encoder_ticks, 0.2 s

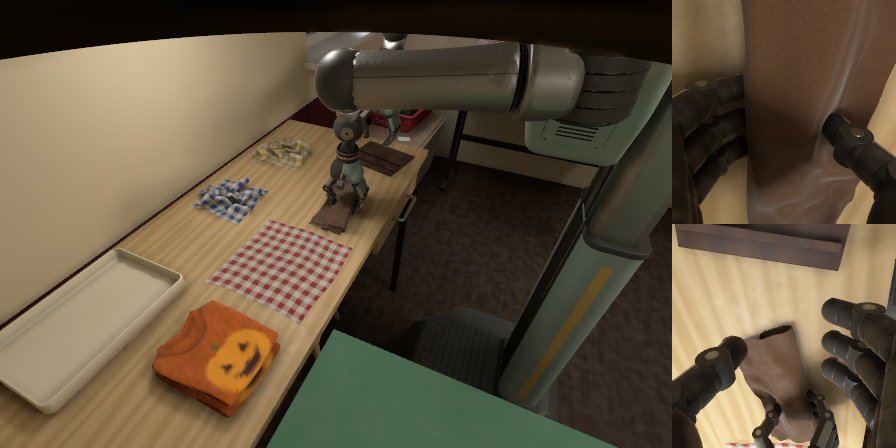R joints 107 32 -122 112 -63 0 -10, 499 -163 922, 9 -1 -100, -100 3 -9, 50, tips 0 -34 145, 23 33 147, 0 33 147, -23 33 147. L joints 85 12 -114 85 -65 -4 -8, 512 40 802, 2 0 -100, 99 14 2, 47, tips 0 34 144, 23 -31 146, 0 -31 146, -23 -29 146. Torso joints 764. Base. Camera 173 842 1446, 32 -70 -64, -91 -42 1
3267,2408,660,3325,1330,2044,1930,50,0,-34,145,23,33,147,0,33,147,-23,33,147,3016,2180,751,3017,1314,2003,1955,47,0,34,144,23,-31,146,0,-31,146,-23,-29,146,764,0,0,2048

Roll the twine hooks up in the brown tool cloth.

3267,2408,661,3324,1330,2045,1930,50,0,-35,145,23,33,147,0,33,147,-23,33,147,3015,2179,750,3015,1315,2005,1953,32,0,24,142,23,-26,145,0,-24,145,-23,-25,145,763,0,0,2048
